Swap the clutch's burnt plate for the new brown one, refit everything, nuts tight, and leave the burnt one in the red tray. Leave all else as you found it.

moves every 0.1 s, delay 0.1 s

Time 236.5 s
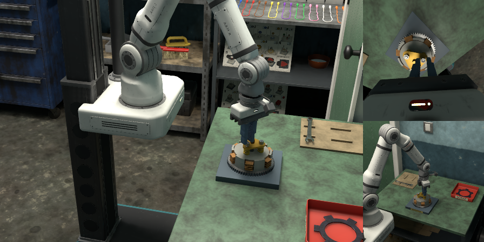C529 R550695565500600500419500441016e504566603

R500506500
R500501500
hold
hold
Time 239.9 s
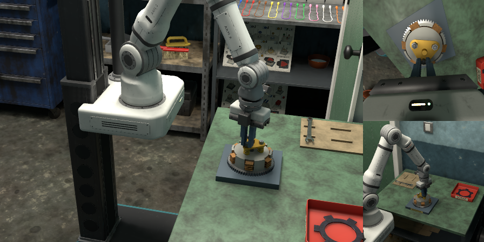C529 R550698565500600500576500435012e506567602

R500500501500551500500
R500500501500541500500
R500500501500524500500
hold
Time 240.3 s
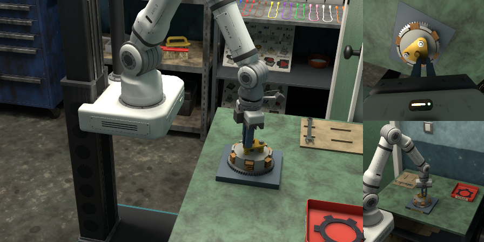C529 R550698565500600500519500402012e506567602

hold
hold
R500500500500500500510
R500500500500500500504
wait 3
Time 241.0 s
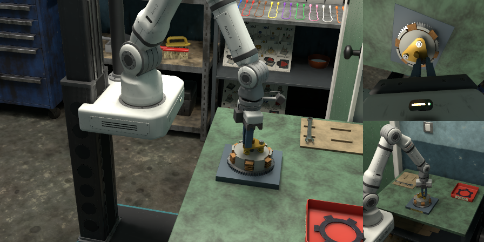C529 R550698565500600500516500401012e506567602

hold
hold
hold
R500496500500493500500
R500491500500482500500
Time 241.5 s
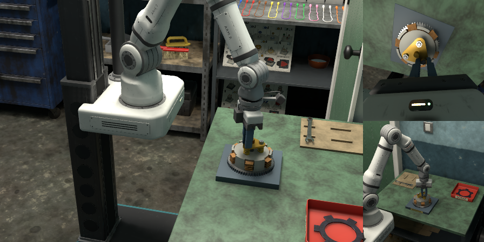C529 R550698565500600500516500401016e506567602

R500489500500468500500
R500493500501454500500
R500497500501444500500
R500499500500440500500
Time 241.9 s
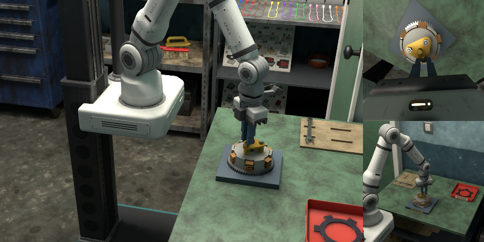C529 R550694565500600500555500416016e504565603

R500500500500439500500
R500500500500439500500
R500500500500439500500
R500500500500439499500
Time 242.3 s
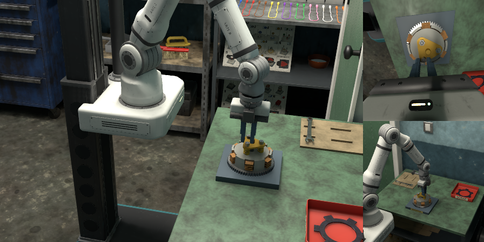C529 R550694565500600500599500486016e504565603

R500500500501439500500
R500500500500439500500
R500500500500439500500
R500500501500439500500
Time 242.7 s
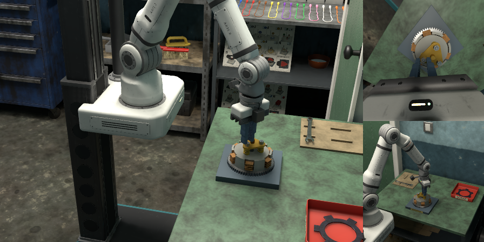C529 R550694565500600500575500566016e504565603

R500500500500441500500
R500501500500445500500
R500504500500459500500
R500509500500479500500
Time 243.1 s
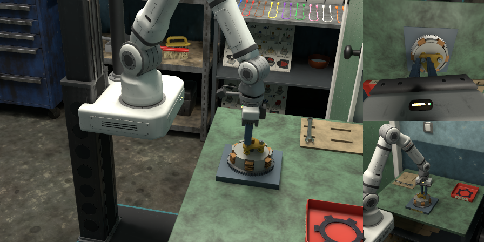C529 R550694565500600500502500600016e504565603

R500510500
hold
R499501500500500500500
hold
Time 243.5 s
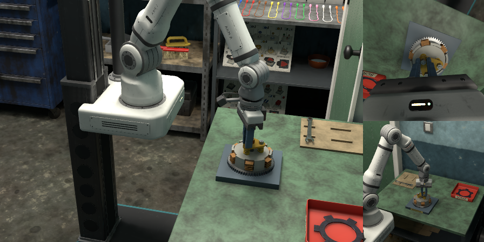C529 R550698565500600500484500599016e506567602

hold
R500500500500500500484
hold
hold
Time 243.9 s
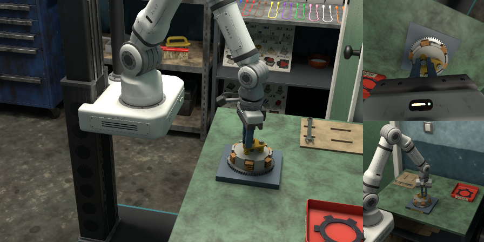C529 R550698565500600500483500599013e506567602

hold
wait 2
R500499500500515500500
R500499500500532500500
R500499500500547500500
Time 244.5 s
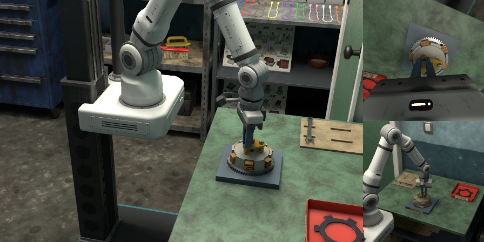C529 R550698565500600500490500600012e506567602

R500499500500556500500
R500499500500560500500
R500499500500561500500
R500499500500562500500
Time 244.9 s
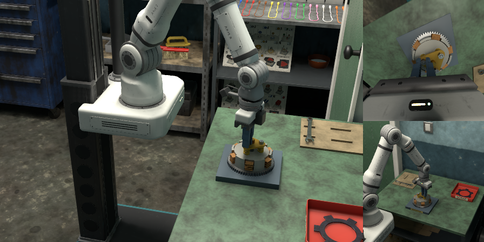C529 R550698565500600500560500580012e506567602

R500499500500562500500
R500499500500562500500
R500499500500562501500
R500500500500562501500
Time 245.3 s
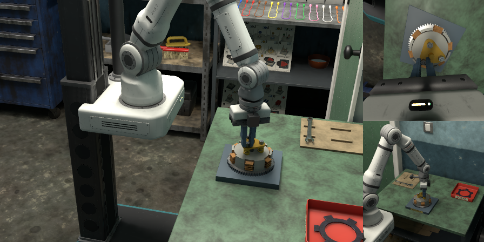C529 R550698565501600500600499506012e506567602

R500500500500561501500
R499499500500561500500
R499499500500562500500
R499499500500562501500
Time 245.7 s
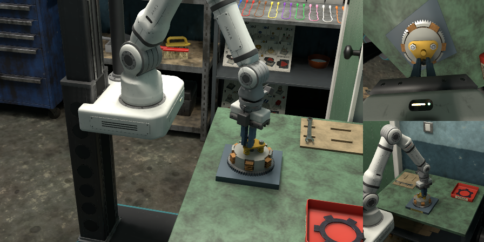C529 R550698565500600500569500428012e506567602

R499499500500560501500
R499499500500553501500
R499499500500542500500
R499499500500524500500
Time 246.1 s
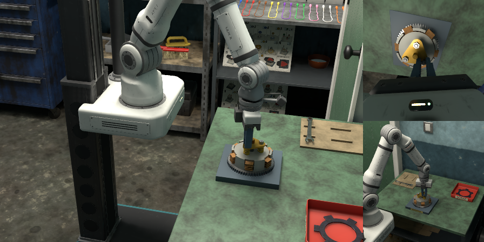C529 R550698565500600500493500400012e506567602

R499499500500509500500
hold
hold
R499499500500500500510
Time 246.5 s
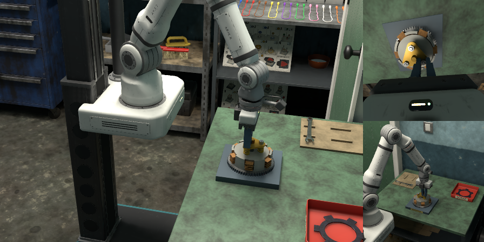C529 R550698565501600500472500404012e506567602

R499499500500500500504
hold
hold
hold
R500500501
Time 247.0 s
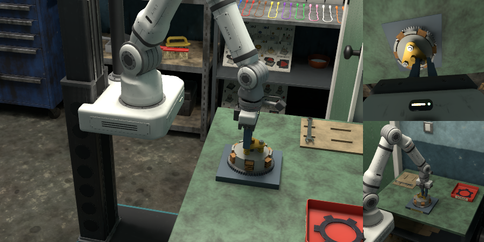C529 R550698565501600500471500404015e506567602

hold
hold
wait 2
R500493501500499500514
R501487502500495500500
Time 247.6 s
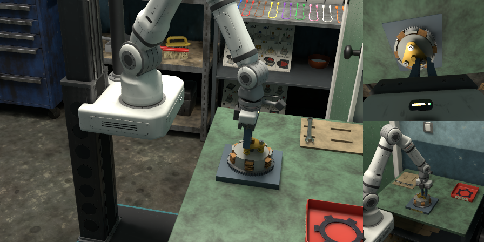C529 R550698565501600500472500404016e506567602

R508483507500479500500
R518483516501462500500
R527489525501448500500
R531497528501443500500
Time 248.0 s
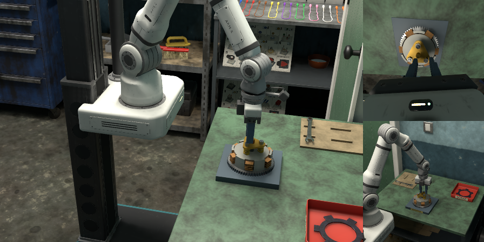C529 R553692568500600500499500400030e504565605

R534500531501441500500
R535500532500440499500
R534500531501440499500
R534500531501441499500
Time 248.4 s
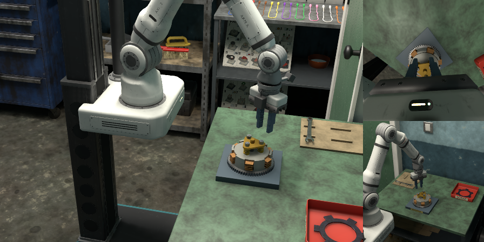C529 R566691580500600500573500431030e510566611

R534500532501441500500
R534500532500441500500
R534500531500440500500
R535500531501440499500
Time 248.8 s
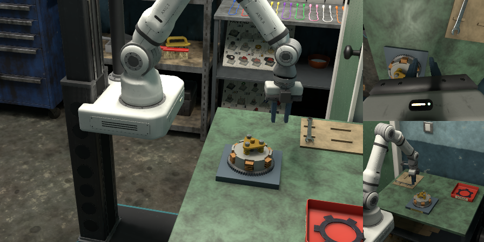C529 R580691593500600500600500508030e518569616

R534500531501441499500
R534500531501441500500
R534500532500440500500
R534501532500440500500
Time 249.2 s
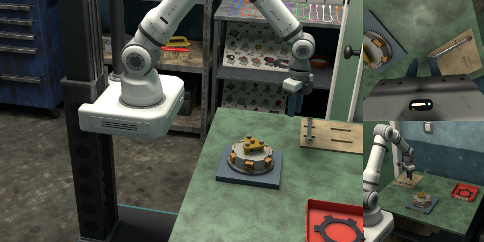C529 R595691606500600500560500580030e526573621

R533502530501441499500
R530505527501441499500
R525512522501441500500
R519520518500441500500
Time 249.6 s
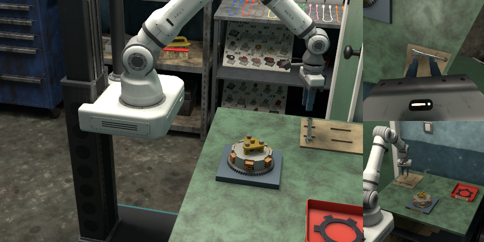C529 R608692618500600500481500598030e534579627

R511531511500441499500
R505536505500443499500
R501532501500454500500
R501523500500468500500
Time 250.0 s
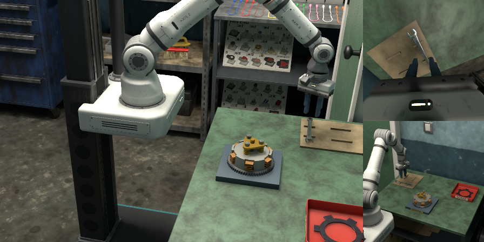C529 R614704623500600500415500552030e542587629

R500512500500484500500
hold
hold
R499499500500500499500
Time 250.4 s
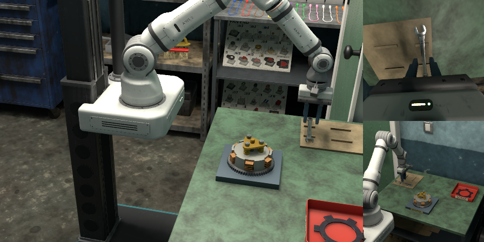C529 R614710623500600500403500525030e545591629

hold
hold
R500506500
R500512500
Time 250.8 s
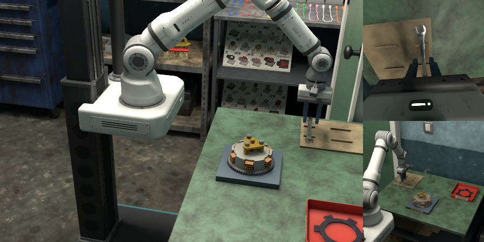C529 R614710623501600500403501525030e544590629

R500516500
R500516500
R499514501
R499511500
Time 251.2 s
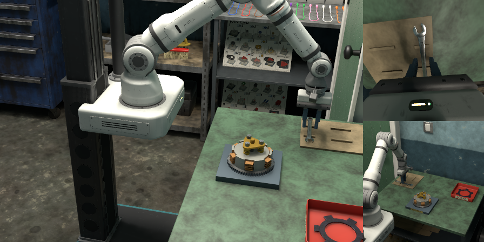C529 R614715623500600500403501525030e547593629

R500505500
hold
hold
hold
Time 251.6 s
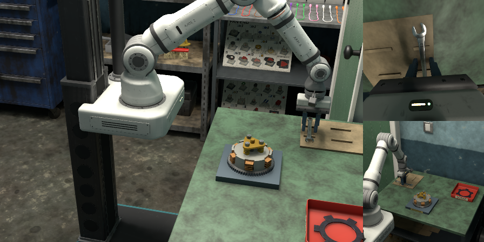C529 R614718623501600500403501525030e548595629

R500500500501500500470
hold
hold
hold
hold
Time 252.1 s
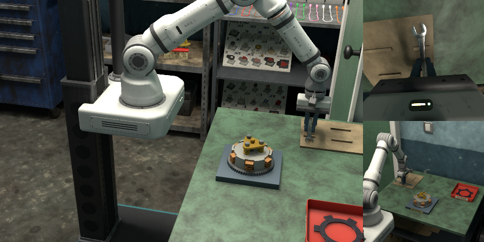C529 R614718623501600501403500525013e548595628

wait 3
R499489500500499500500
R499476500500497500500
R499456500499493500500
R496444498500490500500
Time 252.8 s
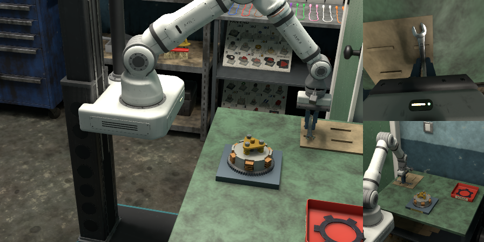C529 R614714623501600501403500523012e546592628

R482444493500487500500
R463456487500485501500
R448475482500485501500
R441490480500486501500
